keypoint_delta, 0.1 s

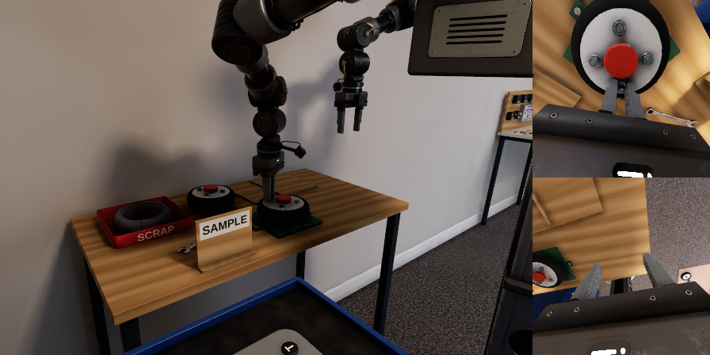R 280 188 1141, 0 100 0, 80 0 60, 70. L 11 342 898, 0 100 0, -41 0 -91, 14. Base. Camera 1255, 0 30 95, 100 -1 0

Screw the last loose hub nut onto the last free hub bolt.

R500500500 L500499500488500490512500511 B500500500
